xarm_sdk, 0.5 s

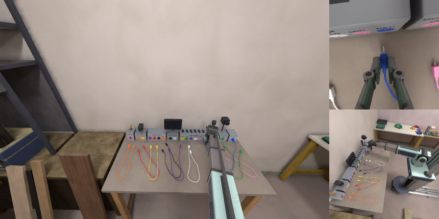R 809 -190 894, 32 -3 -95, -8 -100 0, 13. Base. Camera 45 172 1691, 86 2 -50, 2 -100 0
arm.set_servo_cartesian([808.5, -190.4, 893.6, -180.0, -18.8, -4.6])
arm.set_gripper_position(113)
base.move(0.0, 0.0, 0.0)

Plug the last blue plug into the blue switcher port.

arm.set_servo_cartesian([828.2, -200.1, 893.5, -179.9, -18.8, 0.2])
arm.set_gripper_position(0)
base.move(0.1, 0.0, 0.0)
